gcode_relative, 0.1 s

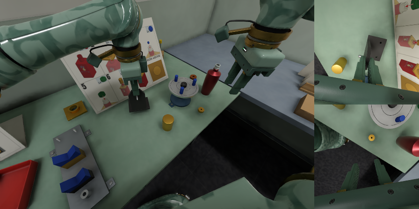R 392 -321 984, 0 -1 -100, 92 -38 0, 36. L 506 -40 940, 0 0 -100, 100 -10 0, 8. Base. Camera 213 -24 1208, 61 -19 -77, -31 -95 0

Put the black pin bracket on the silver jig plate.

T2 G91 G1 X-6.4 Y25.3 Z4.0 A0.0 B-0.1 C2.5 S0.4
